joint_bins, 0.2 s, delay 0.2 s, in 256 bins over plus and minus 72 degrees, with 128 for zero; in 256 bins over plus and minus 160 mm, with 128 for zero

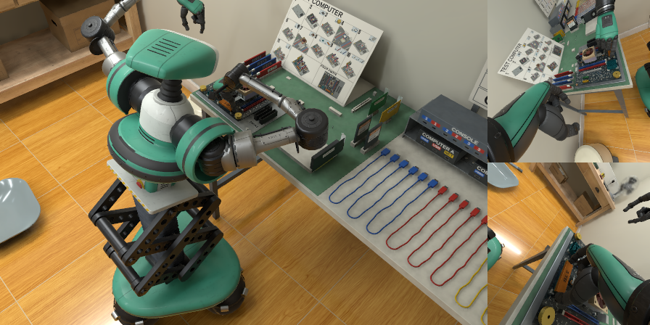R joints 117 35 -88 131 86 -57 6, 366 64 887, 21 -3 -98, 0 100 -3, 46, tips 15 3 124, 14 84 125, 7 45 63, -10 43 55, -22 42 51. L joints 1 97 43 98 127 -88 -41, 457 366 1024, 0 0 -100, -49 87 0, 28, tips 15 -17 124, 15 -77 126, 7 -43 74, -10 -40 66, -21 -39 59. Torso joints 126. Base. Camera -412 -952 1964, 43 51 -74, 76 -65 -1

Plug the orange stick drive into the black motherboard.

127 130 128 130 127 130 128 82 128 128 128 128 128 128 128 128 128 128 128 128 128 128 128 128 128 128 128 128 128 128 75 128 128 128 128 128 128 128 128 128 128 128 128 128 128 128 128 128 128 128
